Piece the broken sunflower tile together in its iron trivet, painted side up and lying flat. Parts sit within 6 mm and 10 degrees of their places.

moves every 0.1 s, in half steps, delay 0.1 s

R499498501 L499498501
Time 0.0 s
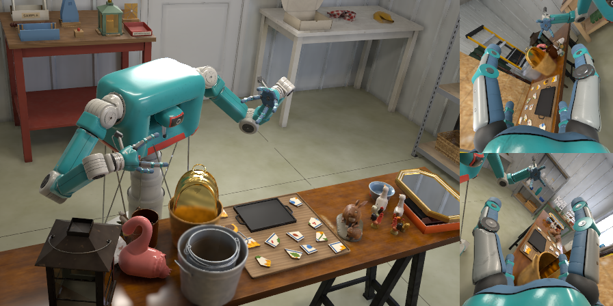C531 R459734634578508563562504422126t500427623i572500623m500572623r428500623e376778634 L554723727444507417418509556126t500573623i573500623m500427623r427500623e555780800

R499494501 L499494501
R499484501e497486500 L499484501e500486506
R499472501e496472502 L499472501e499470510
R499462501e496462502 L497460503e498458511
R499454501e497456500 L499452501e500452508
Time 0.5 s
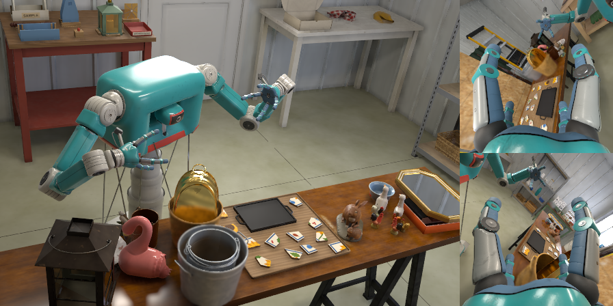C531 R459730634578507563563504422126t500427623i572500623m500572623r428500623e375774634 L554719727444507417418509556126t500573623i573500623m500427623r427500623e555777801

R499444501e498450496 L500446500e505448507
R497448500e500454497 L499450501e502452507
R499456499e499458501 L499456501e497456506
R500460500e497458503 L500458500e496458504
R499458501e497458503 L500458500e496458504
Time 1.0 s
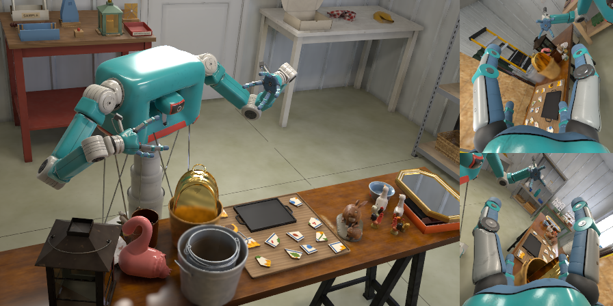C531 R459717634578507563563504422126t500427623i572500623m500572623r428500623e375762633 L554706727444507417418509556126t500573623i573500623m500427623r427500623e556763803

R499456501e499458501 L499458501e497458506
R499456501e499458501 L497456500e499456504
R500458500e499458501 L497456500e499456504
R500458500e499458501 L499458501e499458504
R499458501e499460501 L501460501e499460504
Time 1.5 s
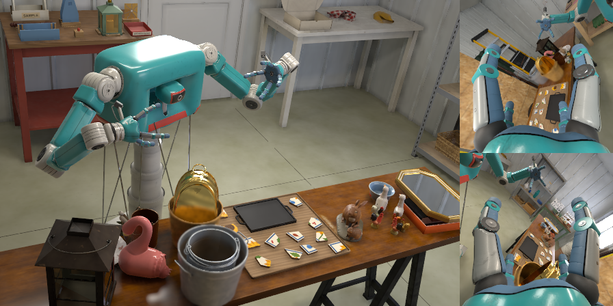C531 R459706634578508563563504422126t500427623i572500623m500572623r428500623e374750633 L553695727444507417418509556126t500573623i573500623m500427623r427500623e555751804

R499458501e499460501 L500458500e499458504
R500460500e499460501 L499458501e499458504
R500460500e499460501 L499460501e499460504
R499458501e499460501 L500460500e499460504
R499462501e499462504 L500462500e497460506
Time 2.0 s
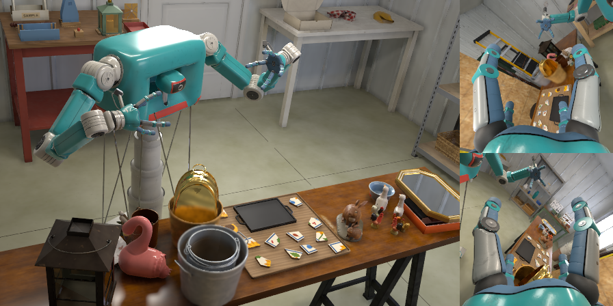C531 R459695634578508563563504422126t500427623i572500623m500572623r428500623e374739633 L554684727444507417418509556126t500573623i573500623m500427623r427500623e555739805

R499474501e498468509 L499472501e492468509
R500486500e497482506 L499486501e493482507
hold
hold
hold
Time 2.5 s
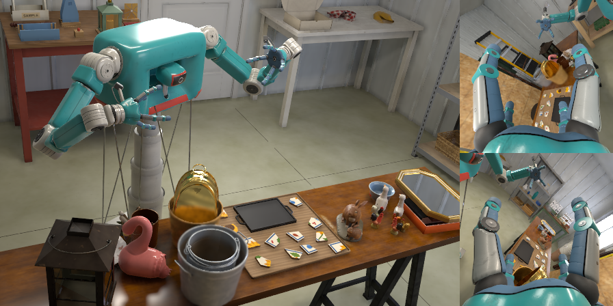C531 R460691634578508563562505422126t500427623i572500623m500572623r428500623e374732635 L554680727444507417418509556126t500573623i573500623m500427623r427500623e554733807

hold
hold
B501500497
B504500490
B507500478
R497498500 L499498499 B510499466
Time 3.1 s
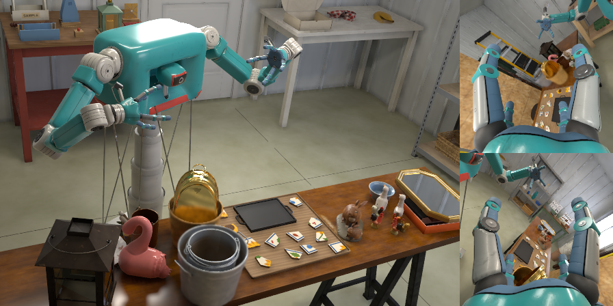C531 R459690633578508562562504422126t500427623i572500623m500572623r428500623e374732634 L554680726444507418418509557126t500573623i573500623m500427623r427500623e555733806

B514498456
B518497449
L501498496 B521496443
R500498500 B522495439
R497498500 B524493440
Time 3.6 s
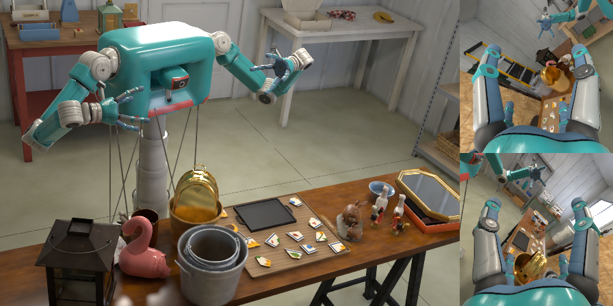C531 R444690627588508546546504411126t500427623i572500623m500572623r428500623e360732644 L555680700429507430430509571126t500573623i573500623m500427623r427500623e571733778

B526491443
B526490443
B526489441
B526486443
B525484446
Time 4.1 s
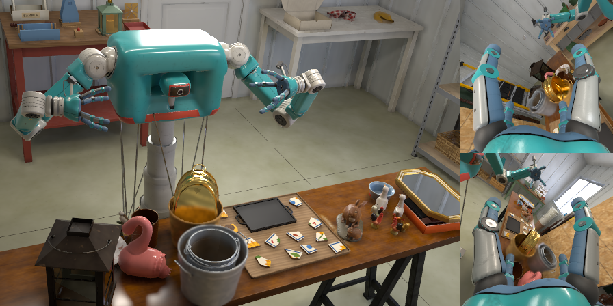C531 R420690622598508519518504402126t500427623i572500623m500572623r428500623e345732663 L547680660412507453454509588126t500573623i573500623m500427623r427500623e585733730

B524483447
B522481452
B521479461
B519477469
B517476476
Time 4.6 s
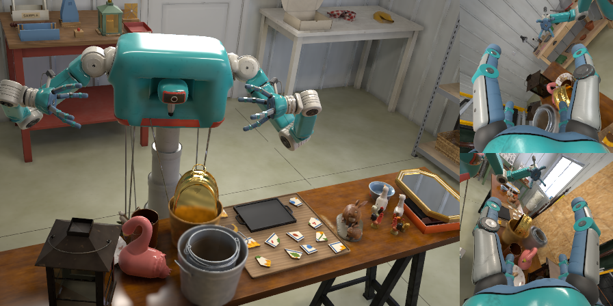C531 R399690623599508493492504400126t500427623i572500623m500572623r428500623e337732682 L532680627403507478478509597126t500573623i573500623m500427623r427500623e587733685

B515475486
B513474497
R501498499 L500498503 B509473507
hold
R502494507
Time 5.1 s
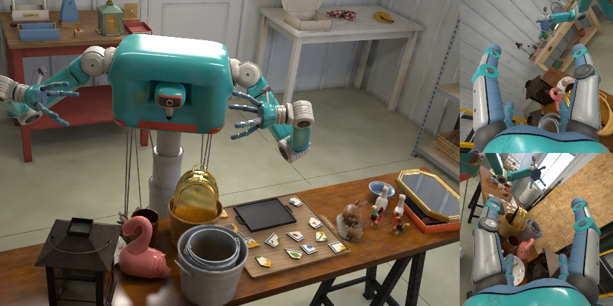C531 R391691623598508483483505402126t500427623i572500623m500572623r428500623e336732689 L524680614401507487488508599126t500573623i573500623m500427623r427500623e584733667

hold
hold
hold
hold
hold
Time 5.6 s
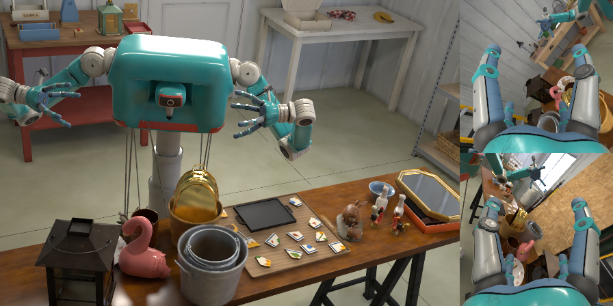C531 R393690623599508485485505401126t500427623i572500623m500572623r428500623e336732687 L525680616401507485486509599126t500573623i573500623m500427623r427500623e585733669

Li501500500r499500500 B500500500
Li506500497r494500497
Li512500494r488500494
Li515500491r485500491
R501500496 L503500497i514500491r486500491
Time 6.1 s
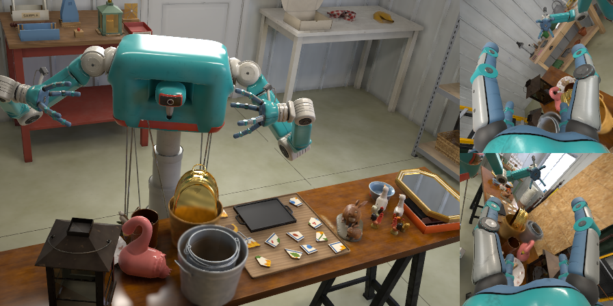C531 R393690624599507484484504401126t500427623i572500623m500572623r428500623e336732688 L525679617401507486486509599126t500573623i578500621m500427623r422500621e585733669

R501498499 Li512500491r488500491
L500496506
Li506500496r494500496
R499498504 L497498500
R499498501 L501500499497498497500t500493500m500507500
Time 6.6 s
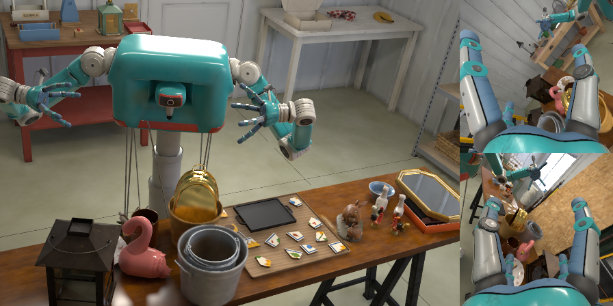C531 R393690623599508485484504401126t500427623i572500623m500572623r428500623e336732686 L525680616401507485486509599126t500573623i594500610m500427623r406500610e585733669

L507502501494492489500t500488500m500512500
L519510503486484477500t500489500m500511500
L531524504478472459500t500491500m500511500
L544536505473466443500t500494500m500511500
L555544504474464433500t500495500m500511500
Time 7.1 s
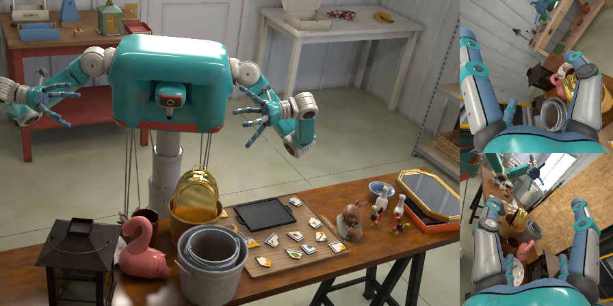C531 R393690622599508485485505401126t500427623i572500623m500572623r428500623e336732686 L529683615407522472476522595106t500560624i596500609m500440623r404500609e591729673

L566554498479466430500t500495500m500511500
L580564489486466431500t500494500m500511500
L590574481494466438500t500493500m500511500
L592582481499466448500t500492500m500510500
L591588482501468457500t500492500m500505500e510506555
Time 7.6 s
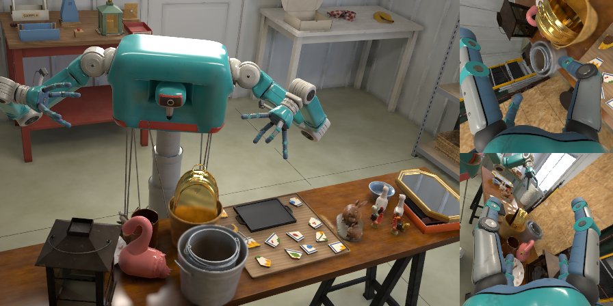C531 R393690623599508485485504401126t500427623i572500623m500572623r428500623e336732686 L550701612449562440472554579081t500551624i596500609m500457624r404500609e604719688

L586594488499468465500t500492500m500504500e500524559
L580600494497470470500t500491500e492534566
L575604500494472473500t500499499i499500501m500506499r501500501e485540570
L568608508497476476500t500498500i500500499m500501500r500500499e480540568
L556614518503482479500t500497500r500500499e478536561
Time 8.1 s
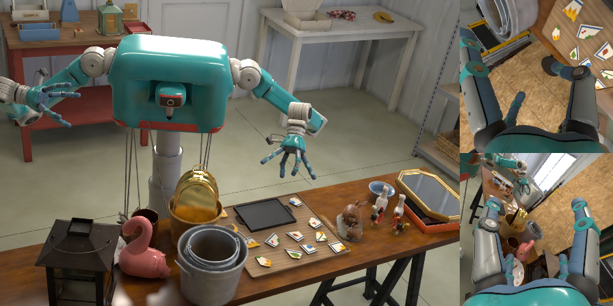C531 R393690623599508485485504401126t500427623i572500623m500572623r428500623e336732686 L575728609491571430470565570062t500539623i596500609m500464623r404500609e604726706

L547616523518486483500t500496500i501500499r499500499e484522536
L537614525546490493500e499500486
L532610518568490505500i500500501r500500501e508488437
L530604505577484513500i500500501r500500501e501492406
L527598500573480514500e485502400
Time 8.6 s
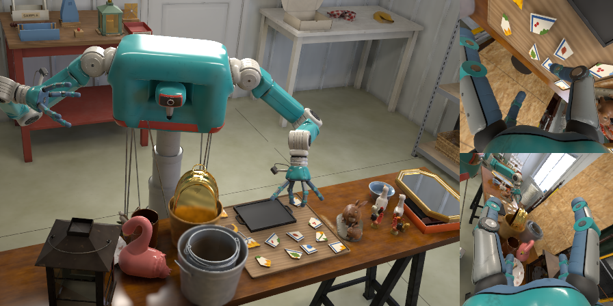C531 R393690623599508485485504401126t500427623i572500623m500572623r428500623e336732686 L587761615506589455467544583059t500536623i597500608m500464624r403500608e602729708

L520590499556480513500e474512418
R500498503 L516576501536482508500e474514445
L510550501519488503500e483512471
L504526501i502500498r498500498
L501510501
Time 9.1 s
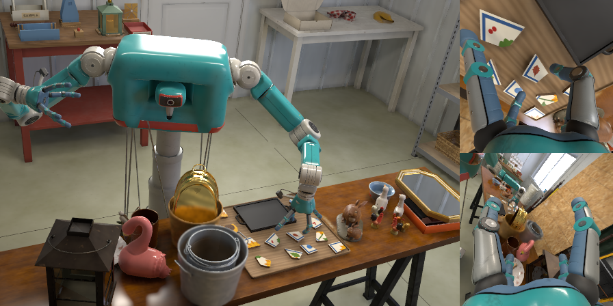C531 R393690623599508485485504401126t500427623i572500623m500572623r428500623e336732687 L592784616500600500450500587059t500536623i595500610m500464624r405500610e596731689

hold
hold
hold
hold
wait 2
L500494500
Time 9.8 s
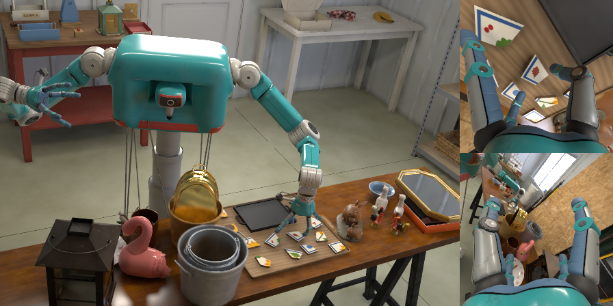C531 R393690623599508485485504401126t500427623i572500623m500572623r428500623e336732686 L593785616500600499450500587059t500536623i595500610m500464624r405500610e596732689

hold
hold
hold
L501508496500498500500
L502520491
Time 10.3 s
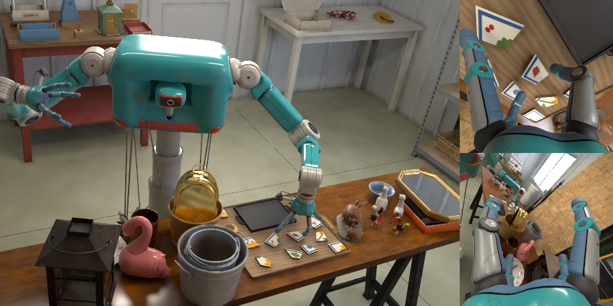C531 R393690623599508485485504401126t500427623i572500623m500572623r428500623e336732686 L593785615500600499450501587059t500536623i595500610m500464624r405500610e596732689

L503528494
L501528499499500499500
L500524500
L500520500
L500514500
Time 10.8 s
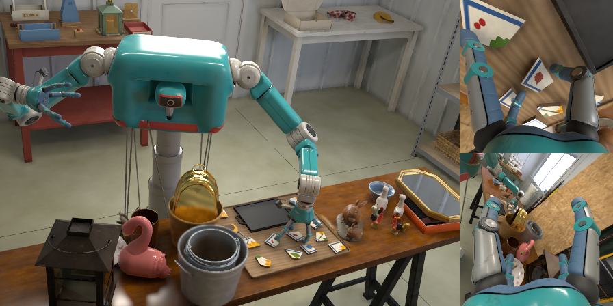C531 R393690623599508485485504401126t500427623i572500623m500572623r428500623e336732686 L593793614501600499449501586059t500536623i595500610m500464624r405500610e594734688

L499508501
L500504503
L500504503
hold
hold
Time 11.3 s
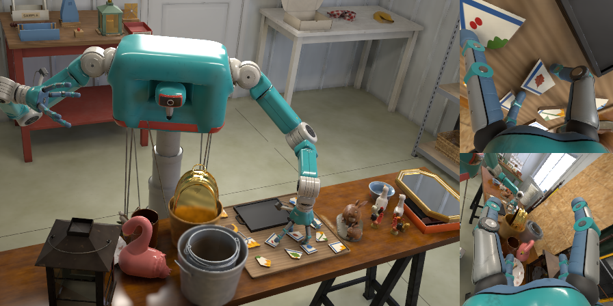C531 R393690623599508485485504401126t500427623i572500623m500572623r428500623e336732686 L593794614501600499449502586059t500536623i595500610m500464623r405500610e594734688

hold
hold
Lm500499500
hold
hold
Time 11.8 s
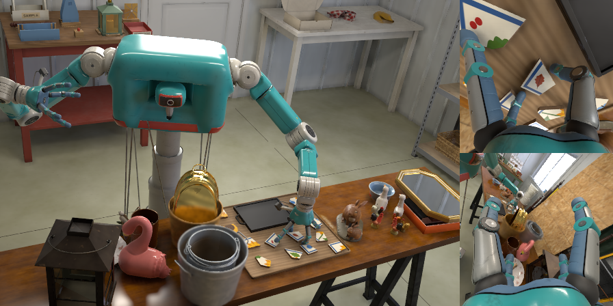C531 R393690623599507485485504401126t500427623i572500623m500572623r428500623e336732686 L593794614501600499449502586059t500536623i595500610m500464623r405500610e594734688

L497500503t500495500m500504500
L497496503
Lt500495500
L500496503t500495500m500505500
Lt500495500m500504500
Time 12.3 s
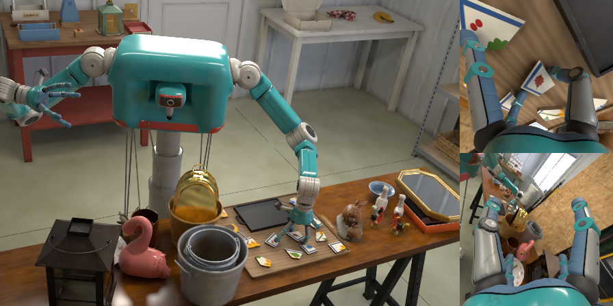C531 R393690623599508485485505401126t500427623i572500623m500572623r428500623e336732686 L593794614501600499449501586051t500531623i595500610m500467623r405500610e594734688

Lt500495500m500504500
Lt500495500m500504500
Lt500498499i501500499m500502499r499500499
Li500500499m500504499r500500499
Li499500501r501500501
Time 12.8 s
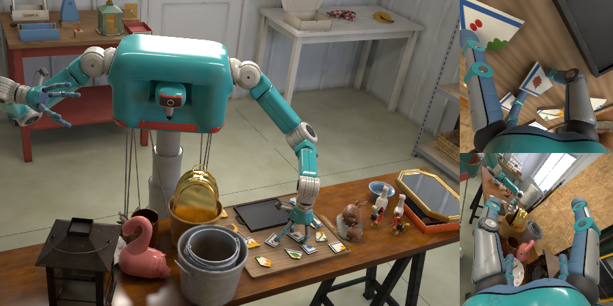C531 R393690623599508485485504401126t500427623i572500623m500572623r428500623e336732686 L593794614501600499449501586044t500527623i594500610m500470623r406500610e594734688

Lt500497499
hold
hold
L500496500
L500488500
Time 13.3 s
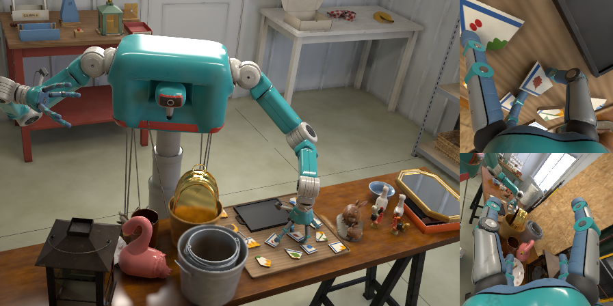C531 R393690623599508485485504401126t500427623i572500623m500572623r428500623e336732686 L593794614501600499449501586043t500527623i593500611m500470623r407500611e594734688

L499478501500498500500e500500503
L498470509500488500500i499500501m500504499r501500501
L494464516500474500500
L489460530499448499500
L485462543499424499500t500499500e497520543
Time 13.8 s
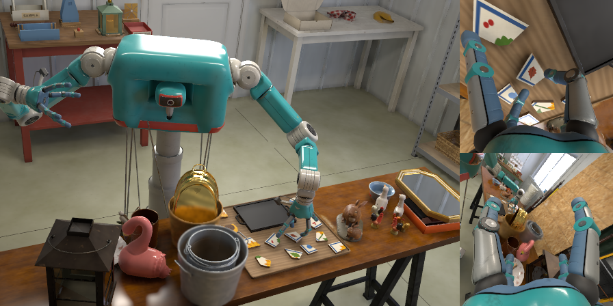C531 R393690623599508485485504401126t500427623i572500623m500572623r428500623e336732686 L592787617501600499437501578038t500525622i593500612m500473622r407500612e595734690

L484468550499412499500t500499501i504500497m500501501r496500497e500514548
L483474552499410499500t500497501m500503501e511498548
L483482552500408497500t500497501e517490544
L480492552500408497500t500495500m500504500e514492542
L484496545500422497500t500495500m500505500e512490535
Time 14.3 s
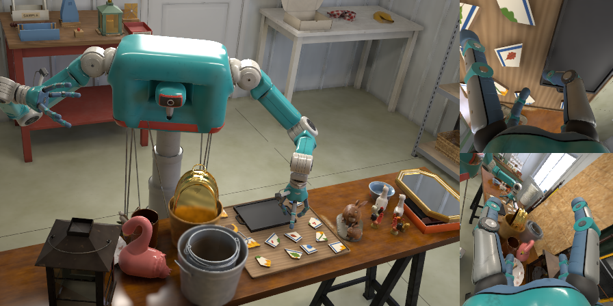C531 R393690623599508485485505401126t500427623i572500623m500572623r428500623e336732686 L587781630503600498400504506032t500522623i594500610m500476623r406500610e597735702

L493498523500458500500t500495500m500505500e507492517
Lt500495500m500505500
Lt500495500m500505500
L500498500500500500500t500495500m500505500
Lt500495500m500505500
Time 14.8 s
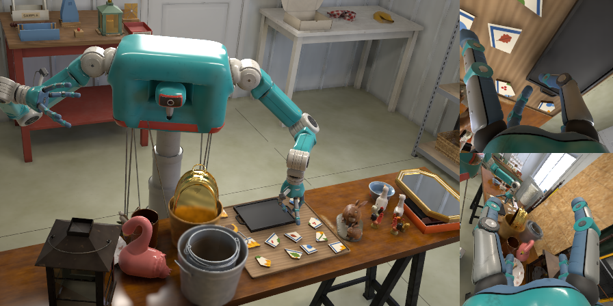C531 R393690623599508485485504401126t500427623i572500623m500572623r428500623e336732686 L586781634504600499402504479018t500514623i595500610m500483623r405500610e598733706

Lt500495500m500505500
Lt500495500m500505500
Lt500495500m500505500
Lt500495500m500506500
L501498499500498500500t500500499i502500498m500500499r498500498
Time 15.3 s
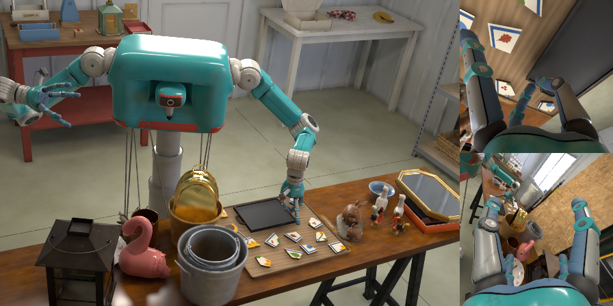C531 R393690623599508485485504401126t500427623i572500623m500572623r428500623e336732687 L586781635504600499402504479004t500506623i595500610m500489624r405500610e598733706

L511518461500472503500t500514500m500490500
L521542414500438506500t500521500m500480500
L523548402500432506500t500523500m500477500
L520538418500442503500t500517500m500483500e458520422
L512518454499464501500
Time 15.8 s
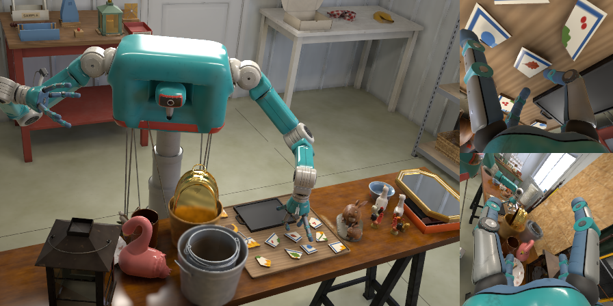C531 R393690622599508485484505401126t500427623i572500623m500572623r428500623e336732687 L590789618500600501418501442041t500527623i595500610m500473623r405500610e592738693

L503504484
hold
hold
hold
hold
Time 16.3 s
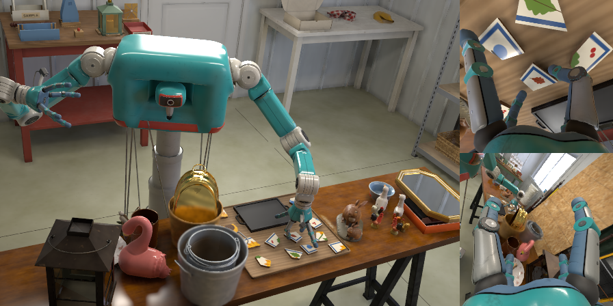C531 R393690623599508485485504401126t500427623i572500623m500572623r428500623e336732687 L591791614499600500425500434054t500534623i595500610m500466623r405500610e589739687

hold
hold
L499504501t500497500m500503500
L499510501501500499500t500494500m500505500
L500512503m500505500
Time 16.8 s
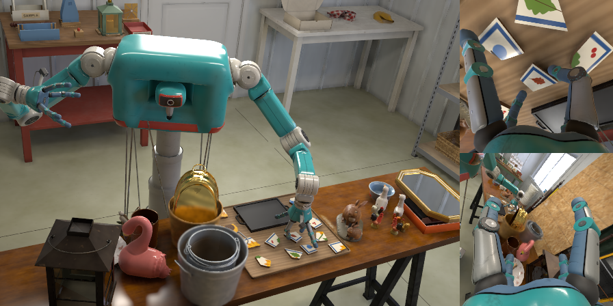C531 R393690623599508485485504401126t500427623i572500623m500572623r428500623e336732687 L591792614500600500425500434051t500532623i595500610m500467623r405500610e589739687

L500508500t500494500m500505500
Lt500494500m500505500
L500500500t500494500m500505500
Lt500499499m500501499
Lt500498498i500500499m500504498r500500499
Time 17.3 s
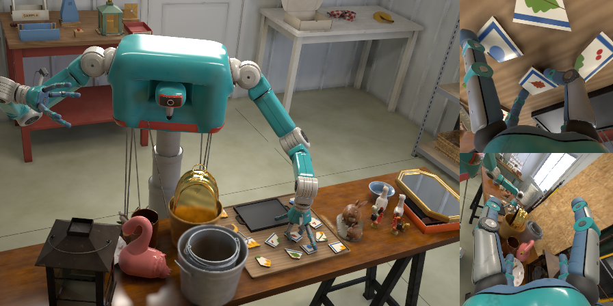C531 R393690623599508485485504401126t500427623i572500623m500572623r428500623e336732687 L591794614500600501425501434039t500525624i595500610m500473624r405500610e588740687

Li499500501r501500501
L499496501t500496499m500505499
L499488501
L500480503
L499470507499488501500
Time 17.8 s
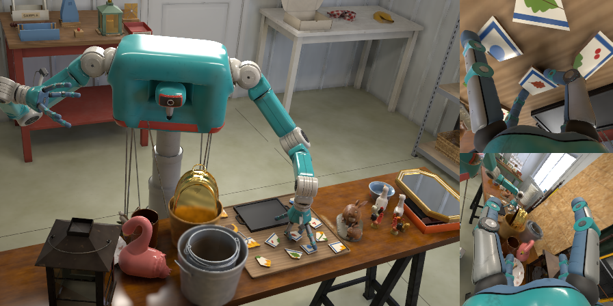C531 R393690623599508485485504401126t500427623i572500623m500572623r428500623e336732687 L591793614500600501425501434039t500525623i593500611m500473623r407500611e588739687

L497462516499474501500i499500501r501500501e512494516
L492460530499450501500e521490530
L485462543499428501500e525490544
L484466550499416501500e524490551
L484472553497412500500e523488553
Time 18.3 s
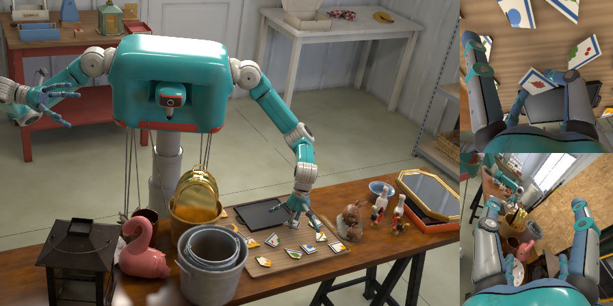C531 R393690623599508485485505401126t500427623i572500623m500572623r428500623e336732687 L588784622499600498460498408039t500524623i593500612m500473623r407500612e593737694

L482482553497410500500e514494553
L482492553497410500500e504502552
L483496552499410499500e503500551
L483498552499410499500e500502548
L483498552499410499500e498500547
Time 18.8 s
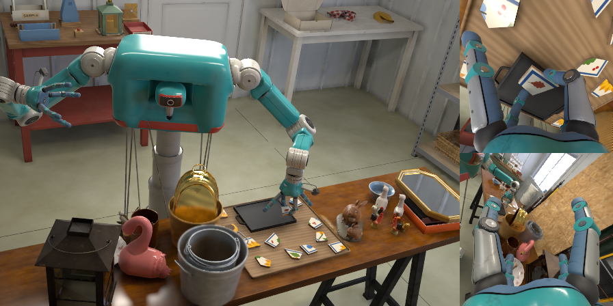C531 R393690623599508485485504401126t500427623i572500623m500572623r428500623e336732686 L584781636502600495542495409039t500524623i593500612m500473623r407500612e596736709

L483498552499410499500e504494544
L484496550499410499500e508488539
L483498552499410499500e506486538
L483502552500410497500e510480533
L483506552500412497500e509482529
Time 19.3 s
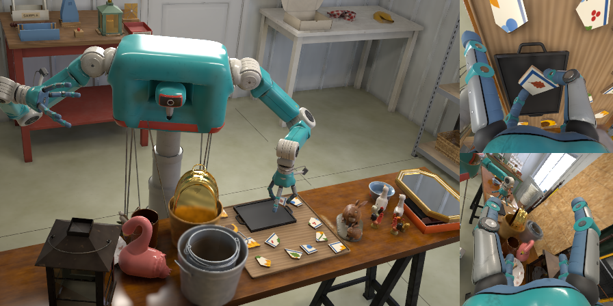C531 R393690623599508485485504401126t500427623i572500623m500572623r428500623e336732686 L579781650507600496596492471039t500524623i593500612m500473623r407500612e597734721

L484514545501420499500e497496527
L486520536501434499500e491504525
L491526525501456499500e497500516
L495526514500474500500e496502510
L499516507
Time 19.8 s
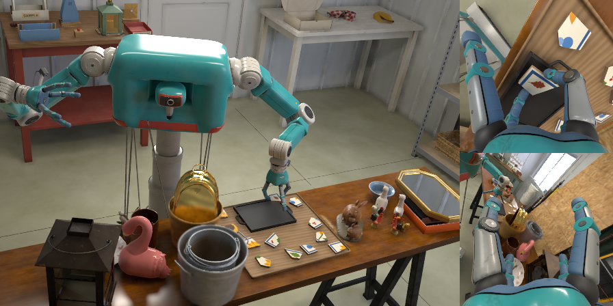C531 R393690623599508485485504401126t500427623i572500623m500572623r428500623e336732687 L576787660509600501595491530039t500524623i593500612m500473623r407500612e597732727

hold
hold
hold
hold
L503498500499498501500
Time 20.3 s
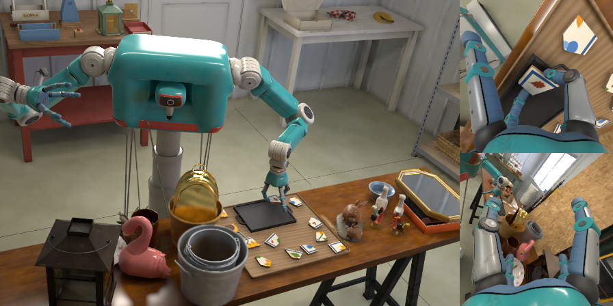C531 R393690623599508485485504401126t500427623i572500623m500572623r428500623e336732687 L576788660509600501594491532039t500524623i593500612m500473623r407500612e597733728

L504500501
L503504503
L500508500
L500510500
L500510500
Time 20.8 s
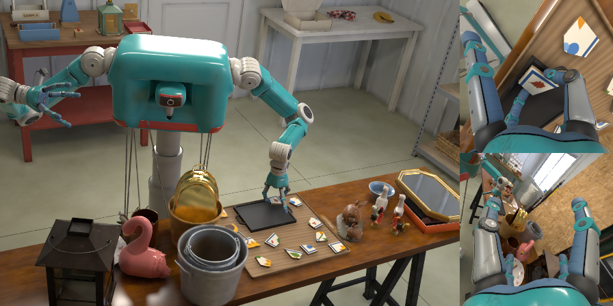C531 R393690623599508485485504401126t500427623i572500623m500572623r428500623e336732687 L576790660508600501594492533039t500524623i593500612m500473623r407500612e596733729

L500508503
L499502504
hold
hold
hold
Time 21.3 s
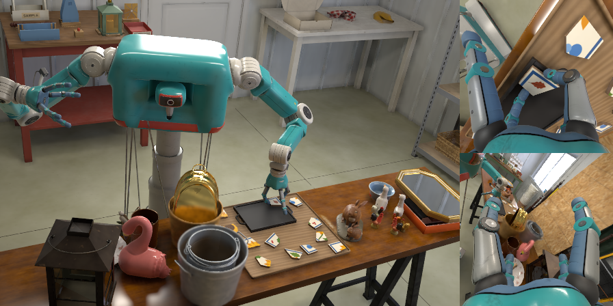C531 R393690623599508485485504401126t500427623i572500623m500572623r428500623e336732687 L576791661508600501594492533038t500524623i593500612m500473623r407500612e596733729

hold
hold
hold
Lt500498500m500504499
Lt500499500m500501500
Lt500501500m500499500
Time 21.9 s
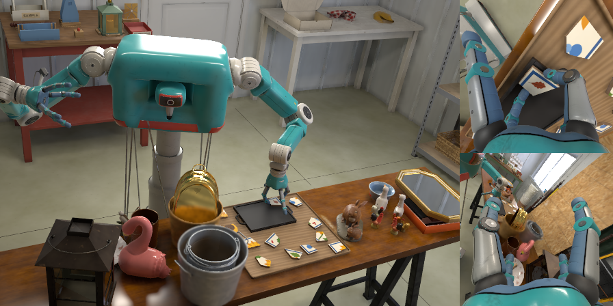C531 R393690623599508485485504401126t500427623i572500623m500572623r428500623e336732687 L576791661508600501594492533039t500525623i593500612m500473623r407500612e596733729

Lt500502500m500498500
Lt500503500m500496500
Lt500505500i501500499m500497500r499500499
Li502500498m500499500r498500498
Li503500497r497500497
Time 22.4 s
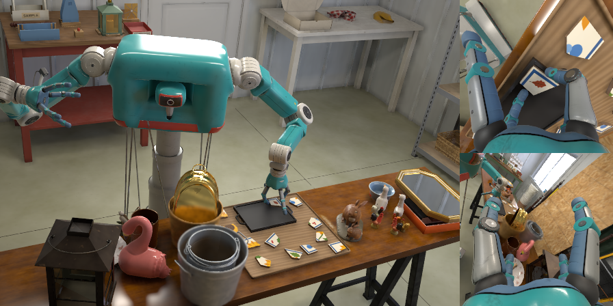C531 R393690623599508485485504401126t500427623i572500623m500572623r428500623e336732687 L576791661508600501594492533045t500528624i593500612m500470623r407500612e596733729

hold
hold
L503498503i502500498r498500498
L506498503
L506498503i504500496r496500496
L504498504
